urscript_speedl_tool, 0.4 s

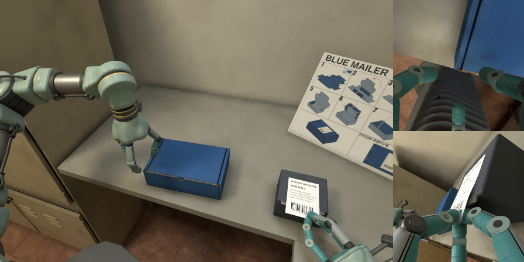R 248 540 307, -37 0 93, 0 100 0, 0, tips 0 -7 145, 6 3 146, -4 4 144. L -181 492 476, 4 100 -3, 88 -3 47, 58, tips 0 37 146, 32 -19 146, -32 -19 146. Base. Camera 615, -3 64 77, 100 5 0

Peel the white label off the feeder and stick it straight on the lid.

speedl(in_tool([-0.030, -0.069, -0.034, 0.00, 0.00, 0.00]), a=5) # right
rq_move(188) # right
set_thumb([0.000, 0.000, 0.000]) # right
set_index([0.000, 0.000, 0.000]) # right
set_middle([0.000, 0.000, 0.000]) # right
speedl(in_tool([0.000, -0.001, 0.000, 0.00, 0.00, 0.00]), a=5) # left
rq_move(150) # left
set_thumb([0.000, 0.000, 0.000]) # left
set_index([0.000, 0.000, 0.000]) # left
set_middle([0.000, 0.000, 0.000]) # left
set_base([0.000, 0.000, 0.000])
